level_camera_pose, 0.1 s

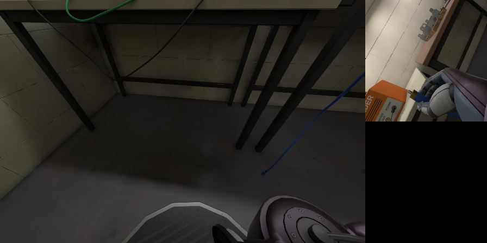R 411 -79 265, -62 -17 77, 73 24 64, 10, tips 12 27 104, 21 49 105, 4 50 104, -8 36 47, -18 35 43. Base. Head -24 43. Camera 774, 0 68 73, 100 0 0
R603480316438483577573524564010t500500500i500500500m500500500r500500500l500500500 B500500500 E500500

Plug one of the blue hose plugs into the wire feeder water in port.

R603477316438483577573524564000t504522491i498488495m500490495 E500501
